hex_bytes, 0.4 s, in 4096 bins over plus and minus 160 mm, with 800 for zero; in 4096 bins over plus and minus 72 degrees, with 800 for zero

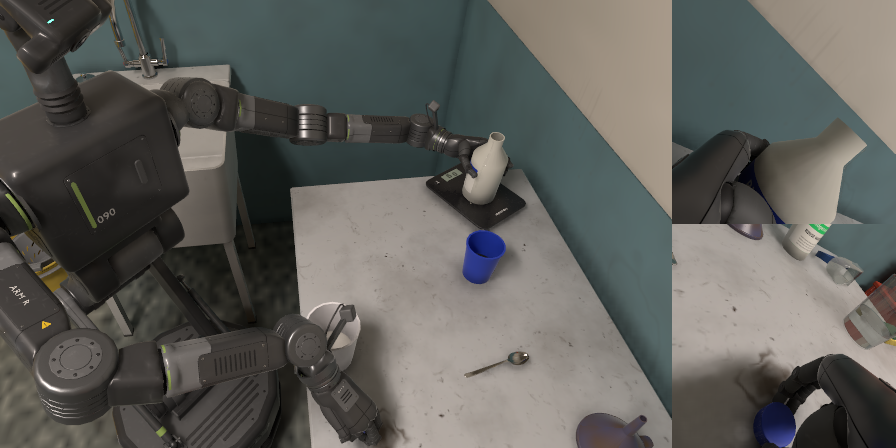R 32 862 331, 0 100 0, 77 0 -63, 33, tips 15 22 124, 24 70 125, 7 70 125, -10 43 56, -22 41 51. L 375 761 908, 27 13 -95, -96 9 -26, 72, tips 17 -5 124, 20 -97 126, 4 -87 125, -13 -88 122, -28 -90 109. Camera 880, 0 72 69, 100 0 0

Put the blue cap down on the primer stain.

7FF800800800800800A167E66D584D80F8A982480187E8238008008008008008007F980680680080080039E7E59D98417FB7317E47F87418217F27B980180B7F47F9
